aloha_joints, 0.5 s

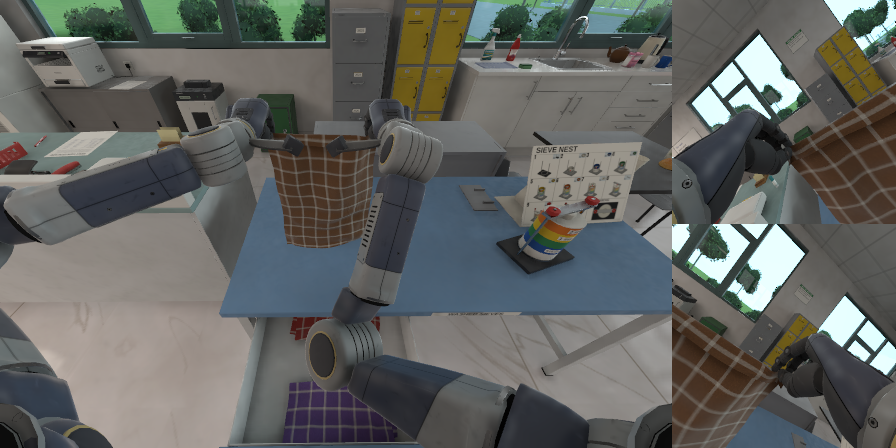R joints -47 63 40 97 -31 -59 -18, 652 -84 1235, 69 0 -72, 72 0 69, 0, tips 16 51 120, 28 54 125, 5 57 126, -12 50 122, -28 53 109. L joints 44 101 -83 100 26 -59 79, 651 153 1237, 69 0 -72, -72 0 -69, 0, tips 17 -47 122, 21 -58 126, 4 -51 123, -13 -49 122, -27 -51 110. Torso joints 613. Base. Head 0 44. Camera 116 2 1478, 72 0 -70, 0 -100 0
[0.769, 1.760, -1.445, 1.750, 0.450, -1.031, 1.372, 0.00, 0.017, -0.047, 0.122, 0.021, -0.058, 0.126, 0.004, -0.051, 0.123, -0.013, -0.049, 0.122, -0.027, -0.051, 0.110, -0.820, 1.093, 0.701, 1.690, -0.535, -1.038, -0.309, 0.00, 0.016, 0.051, 0.120, 0.028, 0.054, 0.125, 0.005, 0.057, 0.126, -0.012, 0.050, 0.122, -0.028, 0.053, 0.109, 0.613, 0.000, 0.000, 0.000, 0.001, 0.769]

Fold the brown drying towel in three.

[0.646, 1.803, -1.371, 1.624, 0.451, -1.055, 1.316, 0.00, 0.020, -0.075, 0.105, 0.019, -0.034, 0.115, 0.005, -0.046, 0.121, -0.013, -0.049, 0.122, -0.027, -0.052, 0.110, -0.700, 1.217, 0.666, 1.614, -0.464, -1.042, -0.382, 0.00, 0.020, 0.074, 0.106, 0.020, 0.037, 0.116, 0.005, 0.046, 0.120, -0.012, 0.050, 0.122, -0.028, 0.053, 0.109, 0.613, 0.000, 0.000, 0.000, 0.001, 0.769]
